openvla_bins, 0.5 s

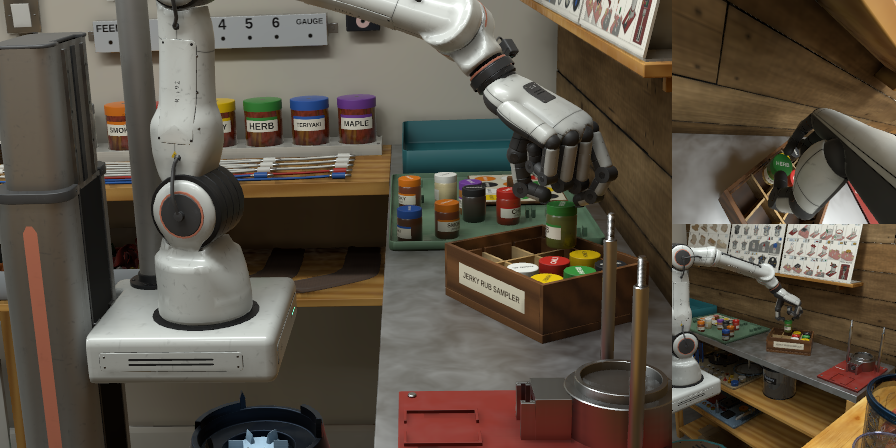R 313 -24 1476, 11 94 31, 78 10 -61, 19, tips 24 39 155, 24 94 157, 9 64 89, -14 61 80, -32 59 73. Base. Camera 509, -4 -96 -26

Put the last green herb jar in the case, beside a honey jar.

129 167 139 130 129 125 6 128 128 128 128 128 128 128 128 128 128 128 128 128 128 128 128 128 128
